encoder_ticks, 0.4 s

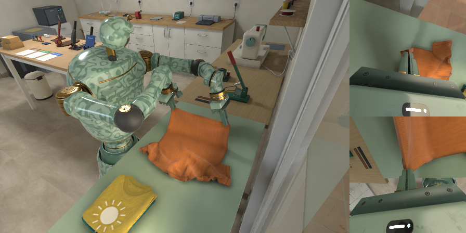R joints 108 6 -84 113 -120 93 80, 376 103 931, 4 32 -95, 0 -95 -32, 2. L joints 98 23 -73 84 100 -108 -87, 655 100 930, 38 -7 -92, 1 -100 8, 2. Torso joints 204. Base. Camera 836 -614 1492, -43 68 -59, 86 51 -4
3277,2117,1093,3332,682,3104,2961,2,3166,2314,1222,3007,3186,819,1061,2,204,0,0,2048

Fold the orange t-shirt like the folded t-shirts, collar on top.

3222,2023,1050,3223,654,3058,2958,0,3130,2356,1214,2977,3205,808,987,0,204,0,0,2048
